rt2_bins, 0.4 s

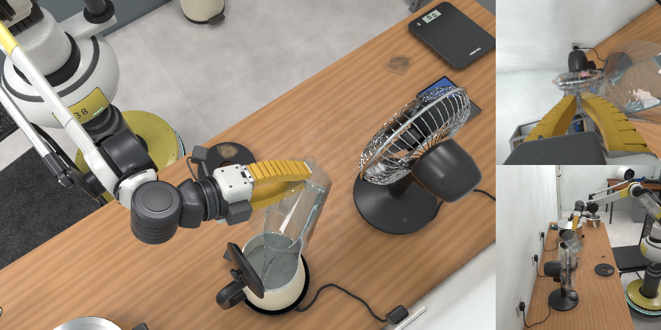R 785 294 381, 18 91 -38, 7 -40 -92, 7. Camera 989 101 1036, -38 17 -91, 56 83 -8

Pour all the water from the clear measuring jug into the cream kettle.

0 133 119 133 154 133 131 252
